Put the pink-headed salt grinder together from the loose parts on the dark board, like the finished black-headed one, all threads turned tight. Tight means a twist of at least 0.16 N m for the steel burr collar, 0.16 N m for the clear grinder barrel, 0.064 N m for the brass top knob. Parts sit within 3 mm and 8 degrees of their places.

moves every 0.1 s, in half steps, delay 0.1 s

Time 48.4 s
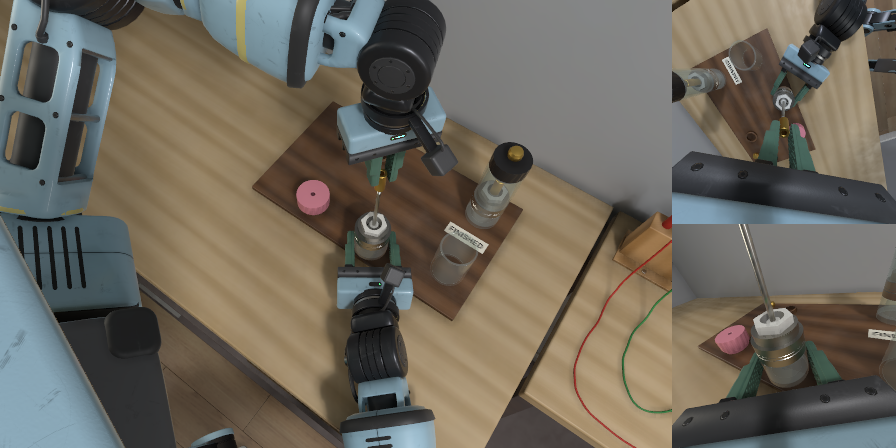C562 R513683343501525597600500499057e517671212 L514636340500600500405500470014e440574358

L500512500
L500512500
L500508500
hold
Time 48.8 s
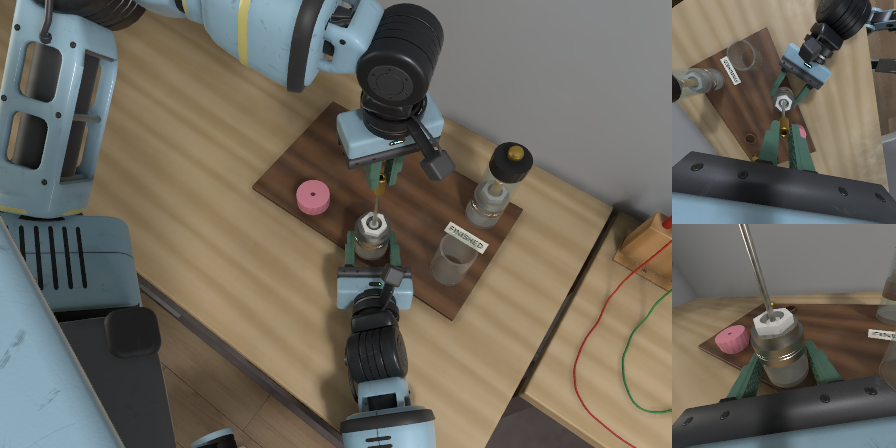C562 R513683343501525597600500499057e517671212 L514639340500600500405500470014e440575359

hold
hold
L500518500
L500540500
L500564500
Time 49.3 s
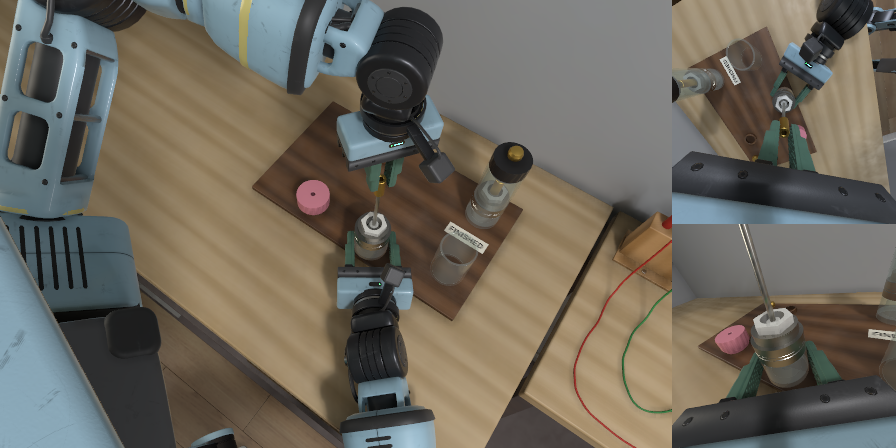C562 R513683343501525597600500499057e517671212 L514641340500600501405500470014e440575359

L500578500
L500580500
L500570500
L500548498
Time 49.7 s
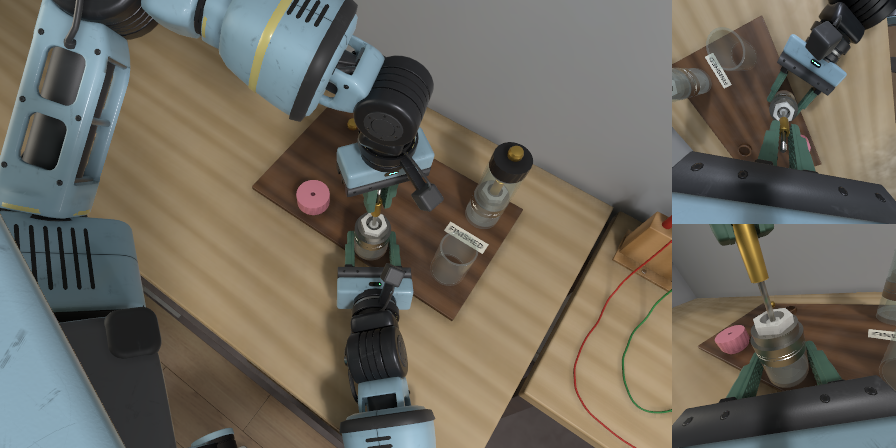C562 R513683343501525597600500499057e517671212 L514656340500600501405500470014e443580361

L500528498
L500512500
hold
hold
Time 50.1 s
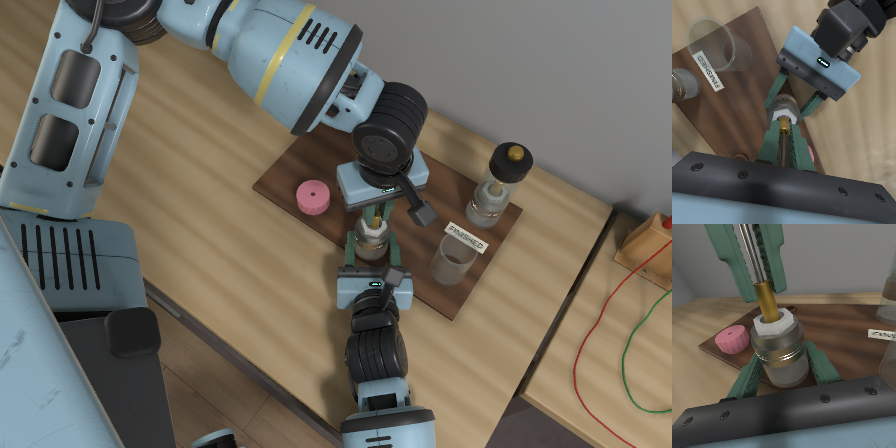C562 R513683343501525597600500499057e517671212 L515664340500600501405500470014e445582361

L500500500500500500516
hold
hold
L500500500
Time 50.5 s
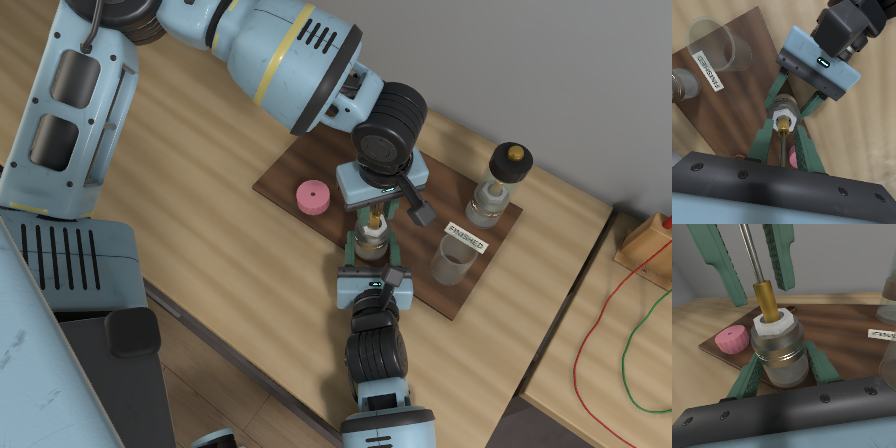C562 R513683343501525597600500499057e517671212 L515664340500600500405501470030e445582361

L500492500
L500478500
L500454500
L500428500
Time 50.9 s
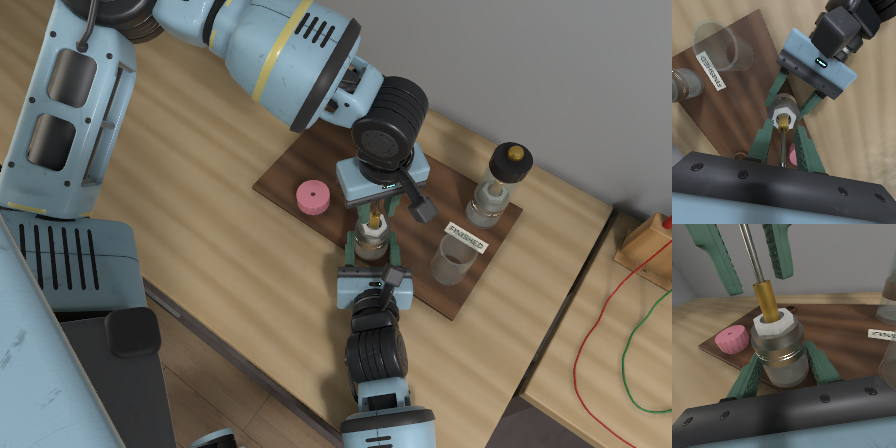C562 R513683343501525597600500499057e517671212 L514660340500600500405500470030e444581361

L504416499500498502500
L509422497500496502500e496480489
L526444492500492500540e516492490
L551464484500488500540e543506486
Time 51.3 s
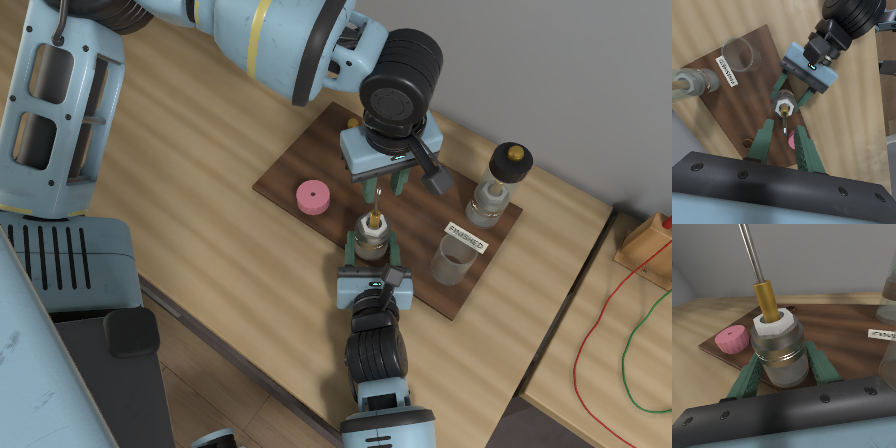C562 R513683343501525597600500499057e517671212 L516644340500600500405500468030e442576359

L575484475500486500538e573522483
L594504468500486500500e593538478
L594526470500484500500e593550478
L575552475500486500500e579566488
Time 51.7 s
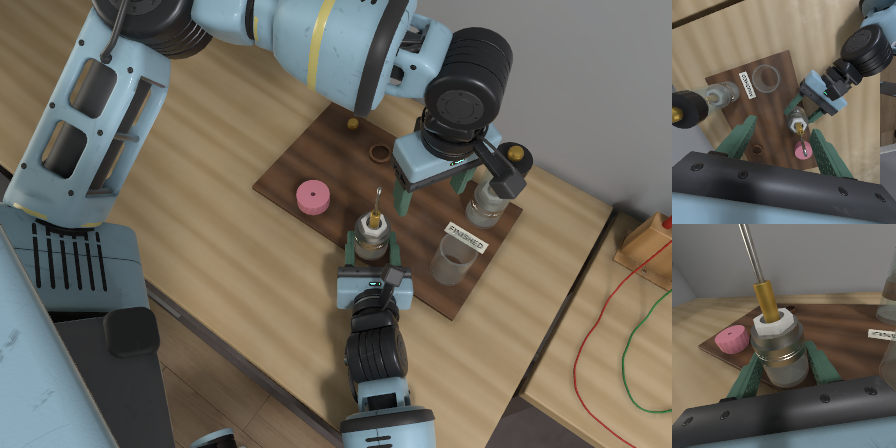C562 R513683343501525597600500499057e517671212 L533642334500600500409500458074e456580355

L558562481500488498500e562588504
L543574486500488498500e549602512
L532578491500490498500e536610514
L519566495e523584510
